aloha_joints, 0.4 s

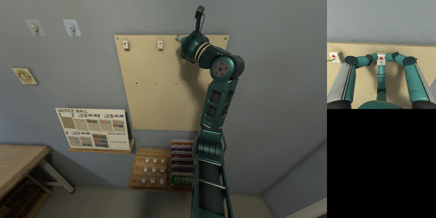R joints -69 77 97 56 -67 106, 176 610 708, 6 100 4, 88 -4 -48, 21, tips 0 -19 151, 16 9 151, -16 10 150. Torso joints 594. Base. Head 86 33. Camera 37 90 734, 6 84 -55, 100 -7 0
[-1.206, 1.343, 1.694, 0.980, -1.169, 1.851, 0.14, 0.000, -0.019, 0.151, 0.016, 0.009, 0.151, -0.016, 0.010, 0.150, 0.594, 0.000, 0.000, 0.000, 1.501, 0.576]

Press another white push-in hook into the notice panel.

[-1.201, 1.340, 1.719, 0.979, -1.181, 1.870, 0.04, 0.000, -0.020, 0.151, 0.015, 0.009, 0.151, -0.015, 0.009, 0.150, 0.594, 0.000, 0.000, 0.000, 1.500, 0.576]
